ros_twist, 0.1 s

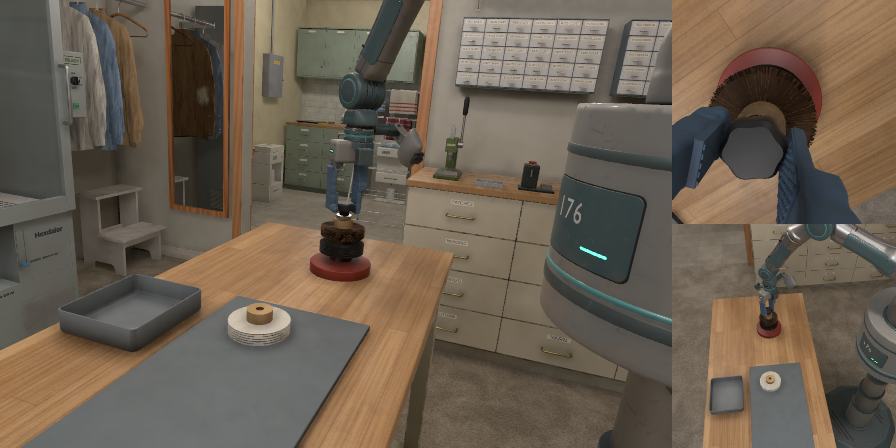R 362 -524 968, 0 0 -100, -95 -30 0, 40. Base. Camera 486 474 1202, -9 -96 -26, -100 7 7

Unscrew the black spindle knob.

twist: {linear: {x: 0.000, y: 0.000, z: 0.000}, angular: {x: 0.00, y: 0.00, z: 0.00}}
gripper: {position: 0.051}
cmd_vel: {linear: {x: 0.000, y: 0.000}, angular: {z: 0.00}}
